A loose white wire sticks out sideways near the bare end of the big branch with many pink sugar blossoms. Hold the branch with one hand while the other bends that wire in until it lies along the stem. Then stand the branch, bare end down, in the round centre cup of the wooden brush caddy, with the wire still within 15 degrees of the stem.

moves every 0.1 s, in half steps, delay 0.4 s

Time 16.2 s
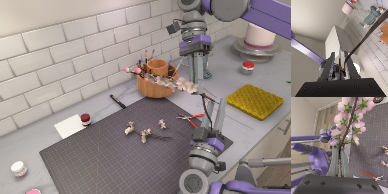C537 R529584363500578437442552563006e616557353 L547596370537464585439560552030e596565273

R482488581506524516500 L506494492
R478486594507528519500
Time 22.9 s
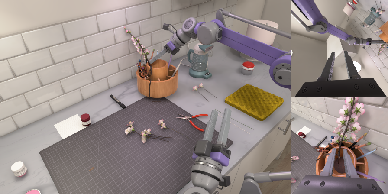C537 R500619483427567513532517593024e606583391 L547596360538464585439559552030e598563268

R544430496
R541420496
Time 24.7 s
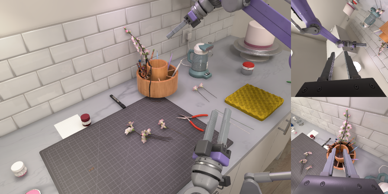C537 R519587480427567513532517593024e616572387 L547596360538464585439559552030e598563268

done
